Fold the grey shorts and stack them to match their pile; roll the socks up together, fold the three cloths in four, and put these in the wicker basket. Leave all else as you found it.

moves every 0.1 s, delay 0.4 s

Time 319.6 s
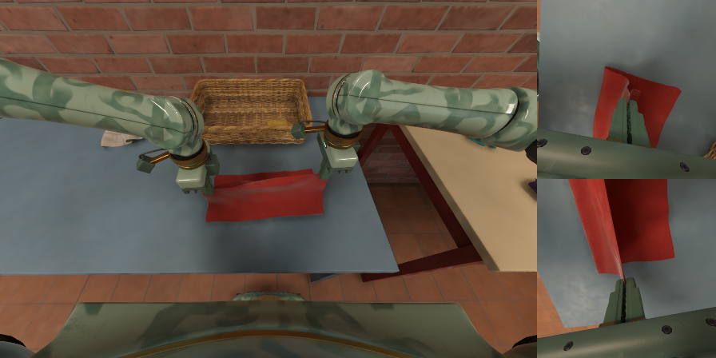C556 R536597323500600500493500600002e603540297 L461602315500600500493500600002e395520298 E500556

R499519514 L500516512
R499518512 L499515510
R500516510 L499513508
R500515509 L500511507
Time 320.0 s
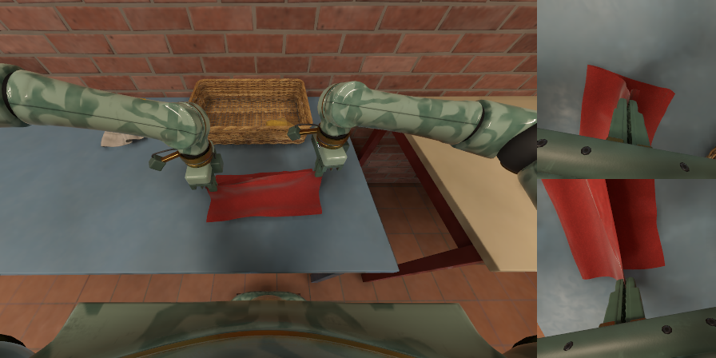C556 R535606331501600500492500600002e600546298 L461609321500600500493500600002e397525300 E500556

R499514508500500501500 L500510506
R499513507 L500510506
R499512505 L499509504
R500510504 L499507503
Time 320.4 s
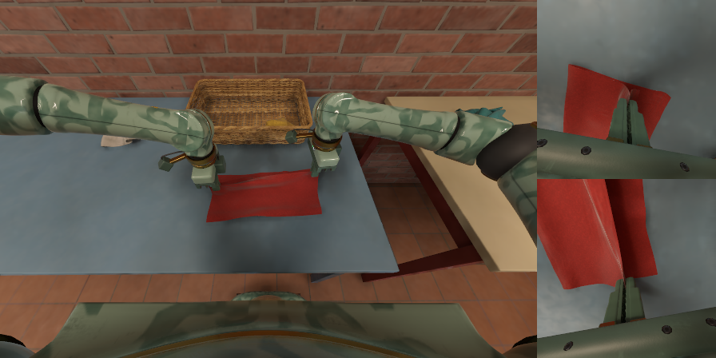C556 R535613336501600500492500600002e597551299 L460616325500600500493500600002e398530302 E500556

R500506502 L500505502
hold
hold
hold
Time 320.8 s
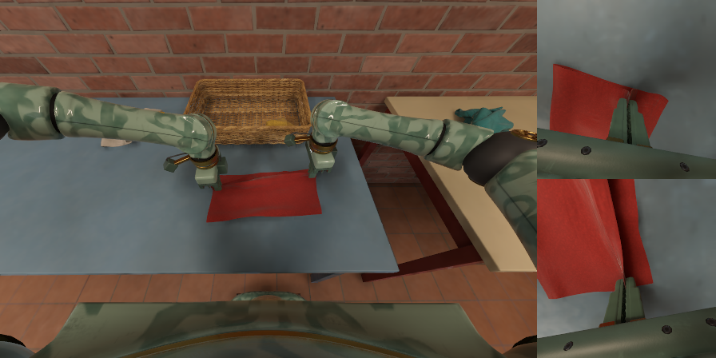C556 R535619339500600500492500600002e595555299 L460620328500600500493500600002e400533303 E500556

L500499499
hold
R500500499500500500523 L500499499500500500523
hold
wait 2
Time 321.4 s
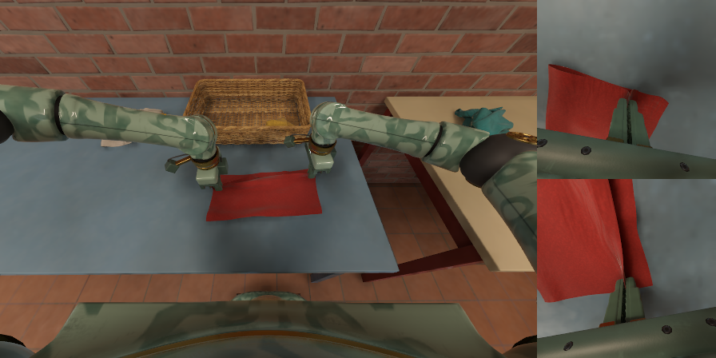C556 R535620339500600500492500600002e594556299 L460621328500600500493500600002e400534303 E500556

R500499500500500500525 L500500500500500500525
hold
hold
hold
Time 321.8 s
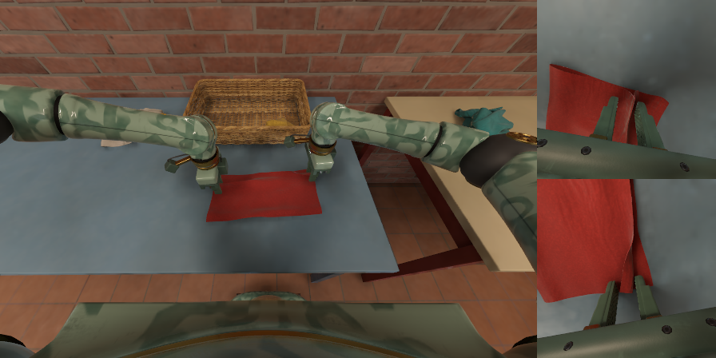C556 R535620339500600500492500600025e594556299 L460621328500600500493500600025e400534303 E500556

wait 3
R500494501 L500493501
R501488503 L499487503
R501484503 L498484503
R502483501 L498484501
R505482499 L496482500
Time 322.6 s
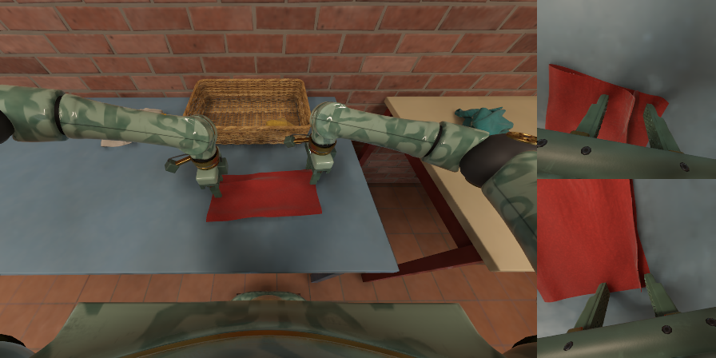C556 R535620339500600500492500600050e594556299 L460621328500600500493500600050e400534303 E500556

R510481497 L492481499
R516478494 L486479498
R521477491 L482477496
R526475489 L478475495
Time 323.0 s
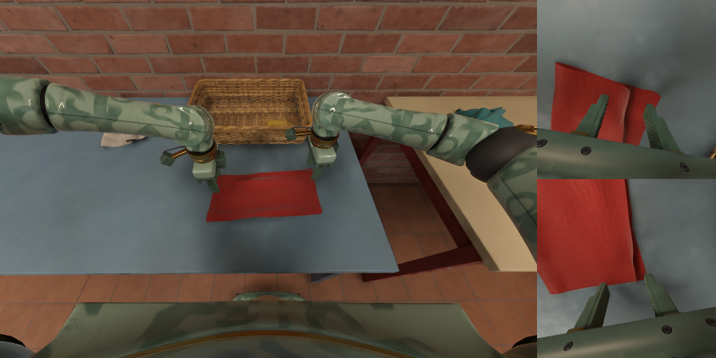C556 R535614340500600500492500600050e595553300 L460615329500600500493500600050e399530302 E500556

R527476488 L477476495
R517485491 L485485496
R506495497
R501500500 L499500500
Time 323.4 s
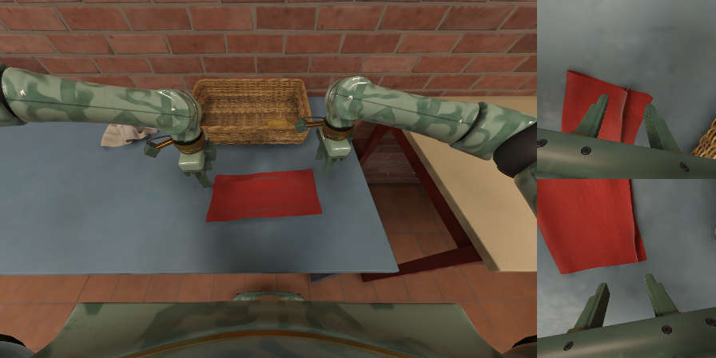C556 R542605338500600500492500600050e601547297 L454606329500600500493500600050e393525298 E500556

hold
L502501500500500500489
L515510501500498500500
L527520503500497500489
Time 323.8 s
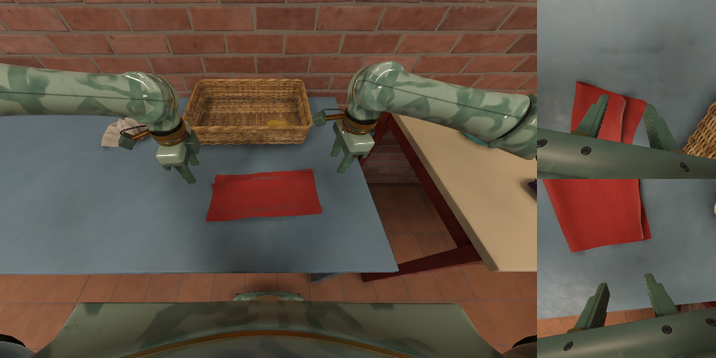C556 R549599335499600500492500600050e608543293 L448599328500600500493500600050e388522293 E500556

L531523504500497500500e529508522
L528522503500497500489
L521520501501496500500
L513518500501496500500
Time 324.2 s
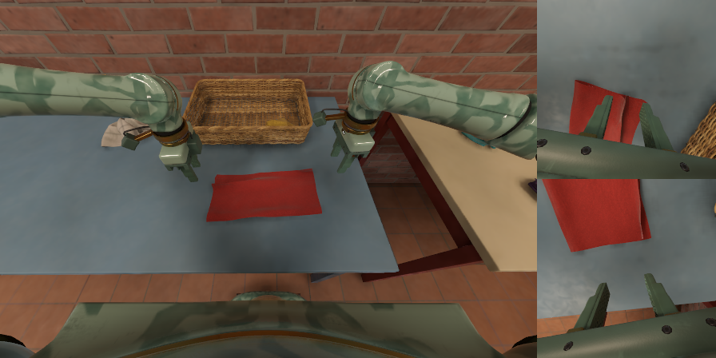C556 R549599335500600500492500600050e608543293 L450601328500600500492500600039e390523295 E500556

L506515500
L502514500
L500513499
L500512500
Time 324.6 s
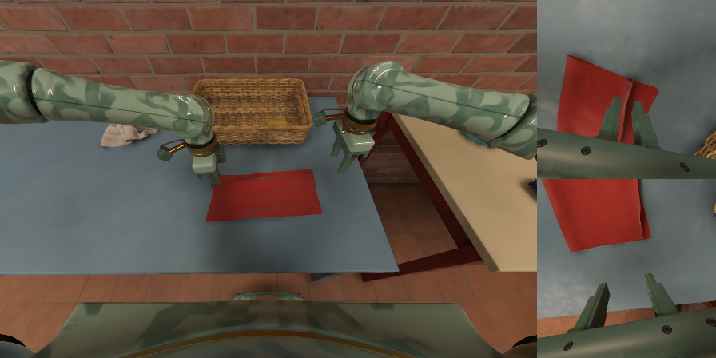C556 R549599335500600500492500600050e608543293 L462611329500600500487500599017e401527303 E500556

L500511500
L500510500
L500508499
L500506499
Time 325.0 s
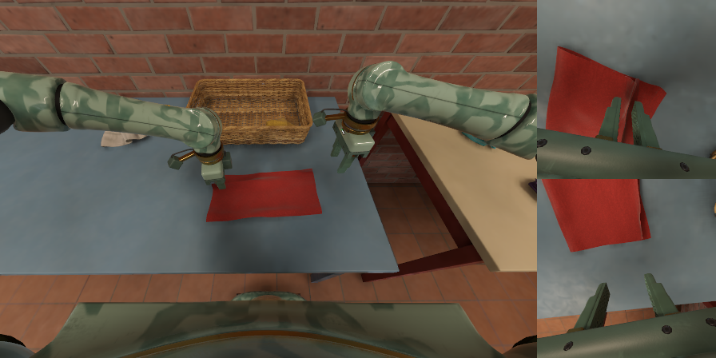C556 R549599335500600500492500600050e608543293 L464617329500600500485500599017e403531305 E500556

hold
hold
hold
L499501501500500500506
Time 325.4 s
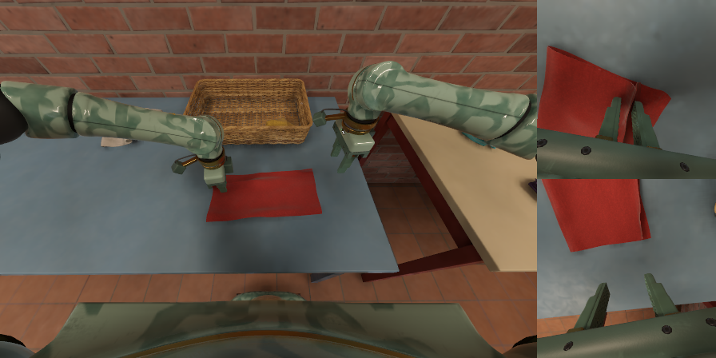C556 R549599335500600500492500600050e608543293 L464622329500600500485500599017e404534305 E500556

L499500503500500500513
L499500503
L499501504500500500506
L499500504
L499500503500500500507
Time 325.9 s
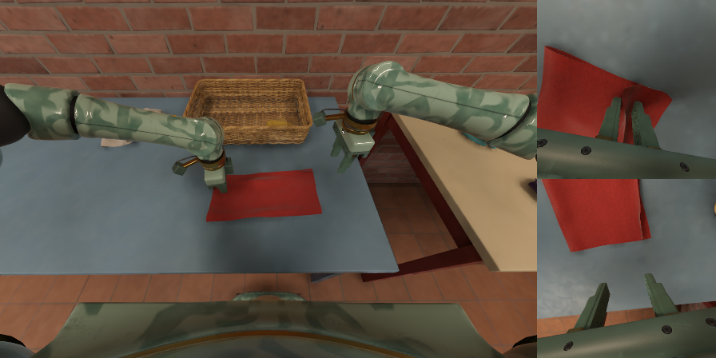C556 R549599335500600500492500600050e608543293 L464623330500600500485500599021e404535305 E500556

L500501503
L500501503500500500506
L499500504
L499500504
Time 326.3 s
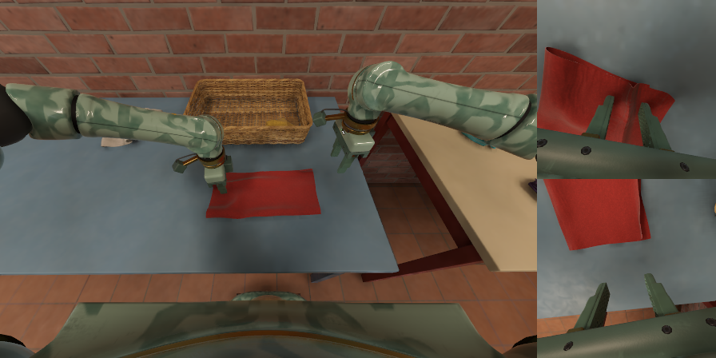C556 R549599335500600500492500600050e608543293 L463623331500600500485500599036e404535305 E500556

hold
hold
hold
hold
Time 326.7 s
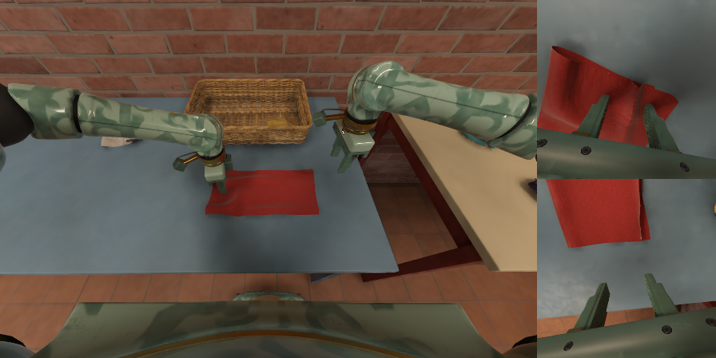C556 R549599335500600500492500600050e608543293 L463623333500600500485500599048e404535305 E500556

L500494500
L500488500
L500484499
L500482499500499500504
L496481497500496500500
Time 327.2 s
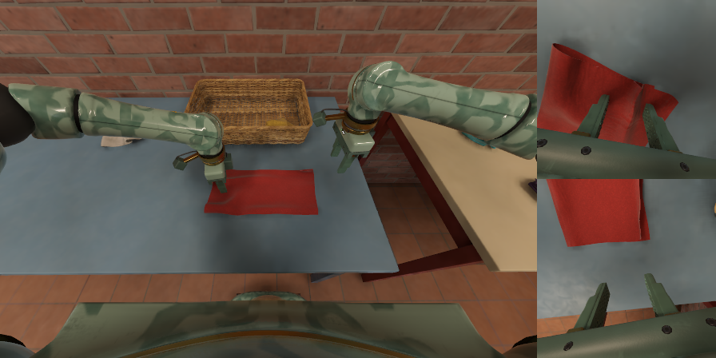C556 R549599335500600500492500600050e608543293 L463622333500600500485500599049e404535305 E500556

L492480495500494500504
L486478491500492500500
L481477487499491500503
L477476483499492500500
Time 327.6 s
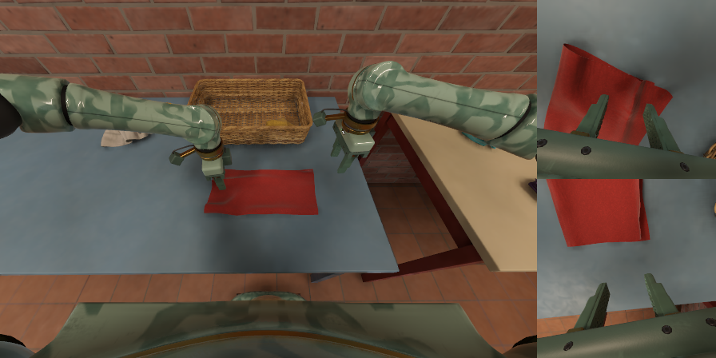C556 R549599335500600500492500600050e608543293 L463616333500600500484500599053e403532305 E500556

L475476483500492500500
L483485489
L494495495
hold
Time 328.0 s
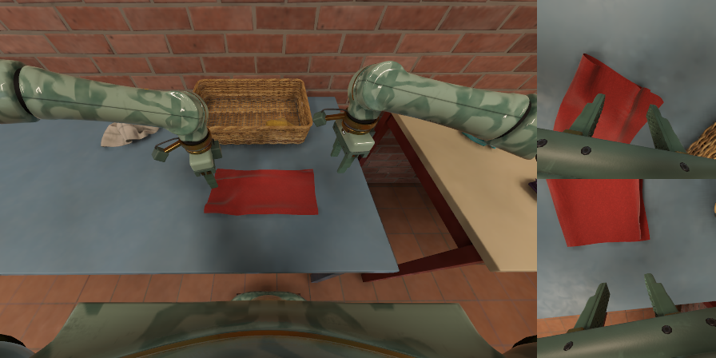C556 R549599335500600500492500600050e608543293 L457607330500600500473500596060e397525300 E500556

hold
R483501502500501500500 L513502495501492499500
R467504504 L527504490502485498497
R461506505500502499500 L531505489502483497500e520494513
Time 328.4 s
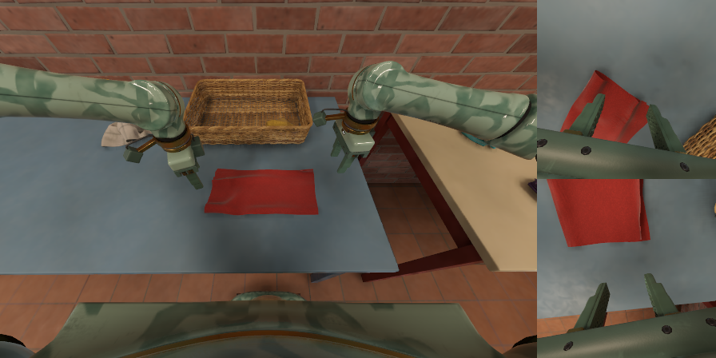C556 R549599335500600500492500600050e608543293 L450601325500600500467500594060e389521294 E500556

R462506505501502500500 L531504489503483497500
R464505504501502500500 L530504489503483497500
R466505504e471508513 L529505489503483497497
R468506505500502501500e472508511 L526505491502483497500
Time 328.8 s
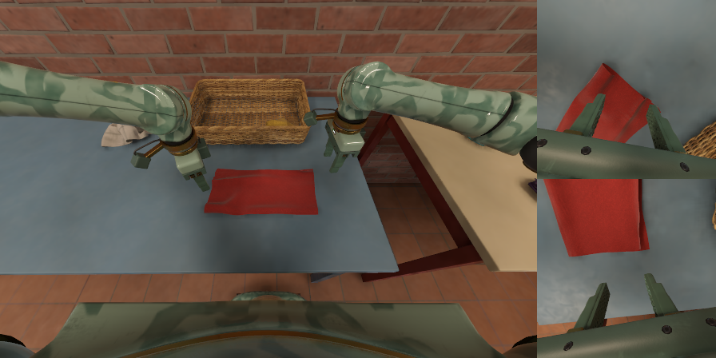C556 R542600336500600500493500600050e603544297 L456602323501600502456499590057e393520297 E500556

R469507504500502501500 L525505492502482496500
R472505503501502500500 L524505492503482496500
R474505502501501500503 L523505492503483497497
R476506503500502500500 L521505493503483497500
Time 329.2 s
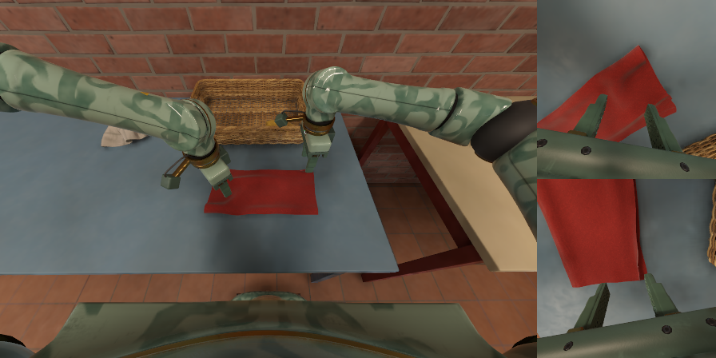C556 R527602338501600500496500600050e590545304 L469604318504600507435498576054e402518302 E500556

R479506503 L520505494503483497500
R480506503 L518505494503484498500
R481506502501500501500 L516505495503485499500
R482506501 L515505496503485499500
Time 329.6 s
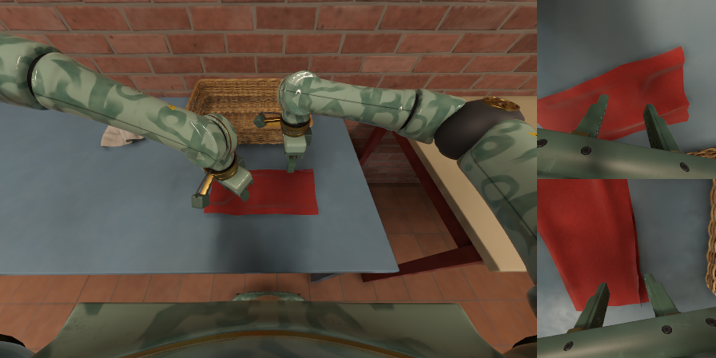C556 R514605340500600500499500600053e578547307 L479606315507599512417499556051e412518306 E500556

R483506502 L515505496503485499500
R485507502 L513505496503486499500
R487507502 L512505496503486499500
R489506501 L511506497503486500500
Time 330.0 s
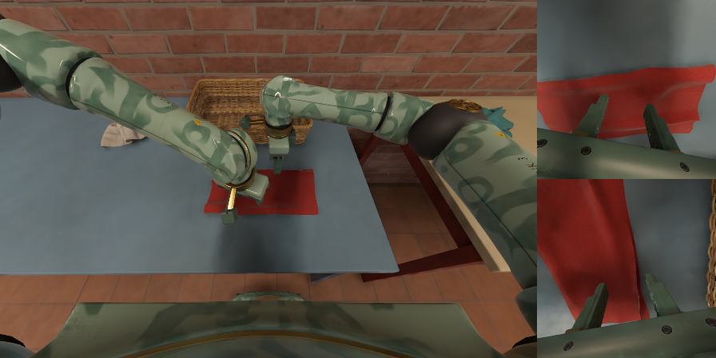C556 R505608342500600500500500600053e569549309 L487609313506598518406499535051e422517309 E500556

R490506501 L510506497503487500500
R494504500 L506503498502492499500
hold
hold
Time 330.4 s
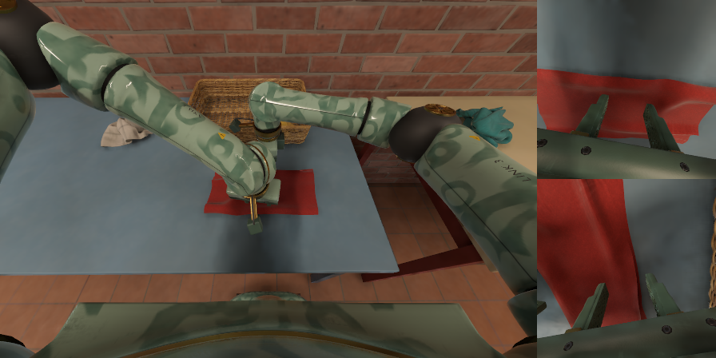C556 R499611343500600500500500600053e562551309 L493611311503597523401500513051e433518310 E500556

hold
hold
hold
R500504501499500500500 L500504501
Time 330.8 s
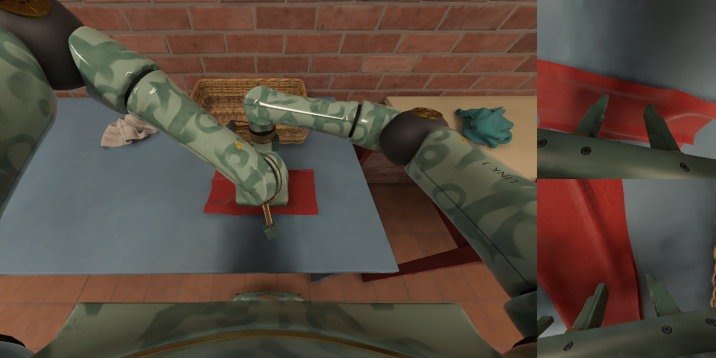C556 R496613343500600500500500600053e559552309 L496613310500596526400500501051e438518311 E500556

R500509502498500500500 L500508502
R500512502498500500500 L500510502
R500511501498500500500 L500510501
R500510500 L500510500
R500510500 L500510500
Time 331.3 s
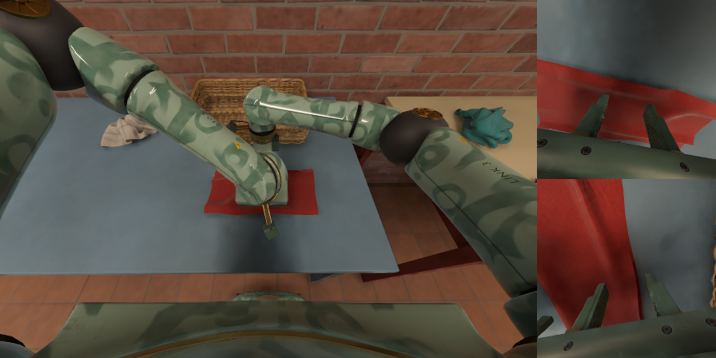C556 R496614344500600499500501600053e558553309 L496614311501597526400500501051e438520311 E500556

R500510500 L500510500
R500509499 L500510499
R500505499 L500506499
hold
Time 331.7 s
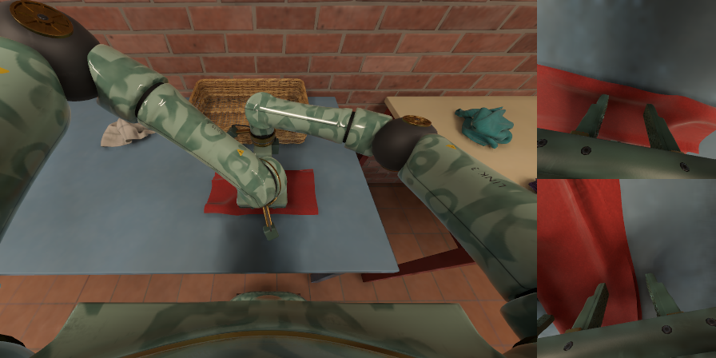C556 R496619344500600497500503600053e557556308 L496618311501597526400500501051e439523312 E500556

hold
hold
L500502499
hold
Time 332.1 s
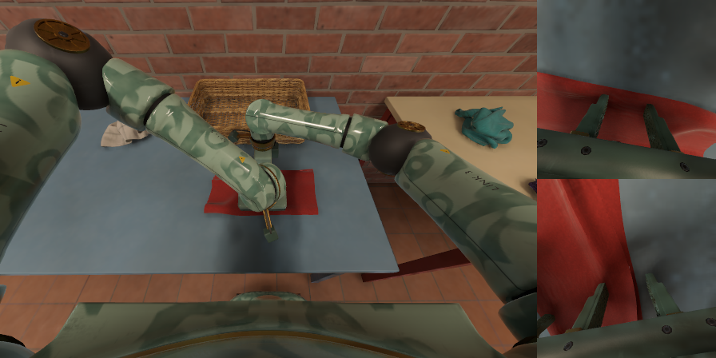C556 R496622344500600497500503600053e556558308 L496622311501596526400500501051e440526312 E500556

hold
R500501498499500500491 L500502500499500500490
R500501496499500500484 L500502499499500500490
R500501495 L500502499500499500490
R500501495500500500492 L499502499500499500490
R500501494 L499502499500500500490
R500501495499500500490 L500502500500500500490
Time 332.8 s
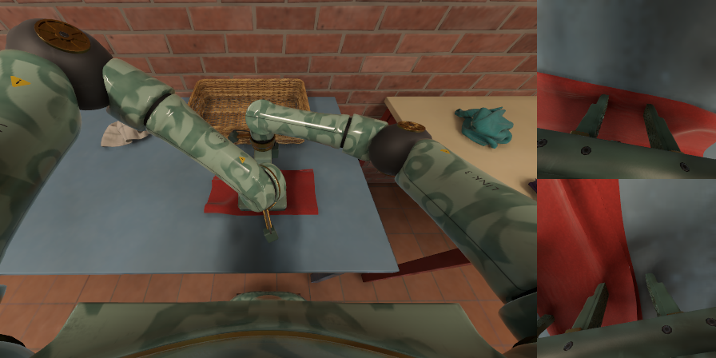C556 R496622344500600497500503600049e557558308 L496622311501597526400500501043e440526312 E500556

R500501496499500500490 L500502500
R501501496500500500492 L500502500499500501490
R501501495 L500502500500500501490
R501501496500500500493 L500502500500500500495
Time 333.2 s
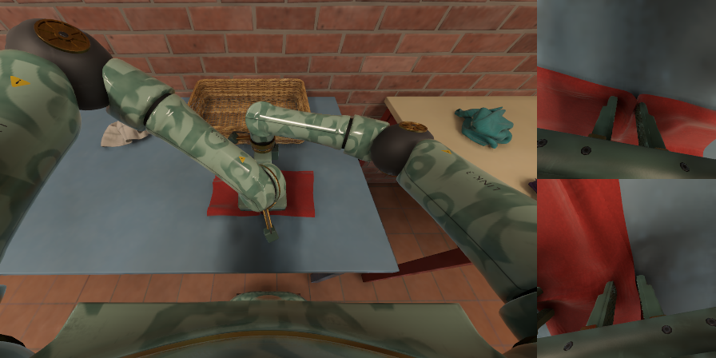C556 R496622342500600497500503600030e558558308 L496622311501596526400501500027e440526312 E500556

R500501496499500500493
R500501496499500500494
R500501495500500500494
R501501495500500500494
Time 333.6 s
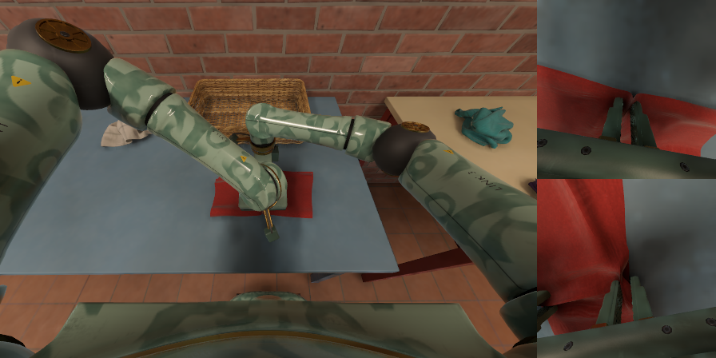C556 R496622341500600497500503600014e559558308 L496622311500597526400500500013e440526312 E500556

hold
hold
hold
hold
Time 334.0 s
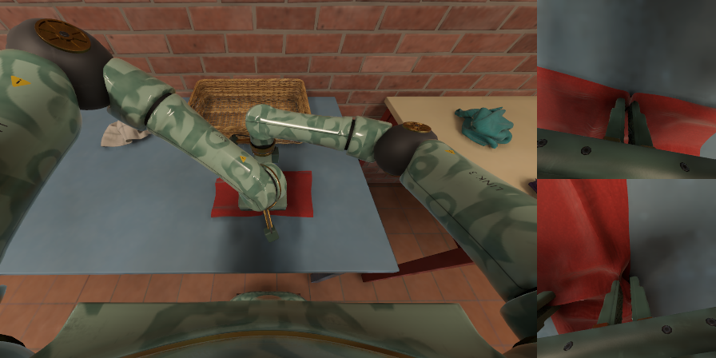C556 R496622339500600497500503600012e559558308 L496622311500597526400500500007e440526312 E500556

R500494500 L500496500
R500487501501500499500 L500490501
R500483501 L500486501500500500495
R500483500501500500500 L500485501
R500483501 L500486501
